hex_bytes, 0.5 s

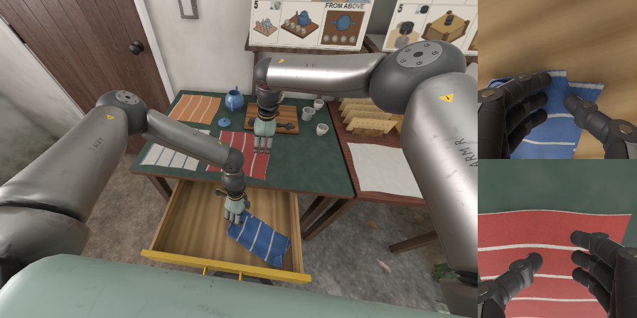R 94 515 481, 0 100 0, -12 0 -99, 30, tips 0 -25 145, 23 22 146, 0 23 147, -23 23 146. L -1 701 260, 7 99 -15, 52 10 85, 16, tips 0 16 144, 23 -15 146, 0 -18 146, -23 -17 146. Base. Camera 1376, 0 78 62, 100 0 0

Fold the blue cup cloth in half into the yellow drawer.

800800800800800800C338008008008008008008008008008008008007DA7C96C87C08798FBD388007F87FD8008347E8800800800800800800800800800
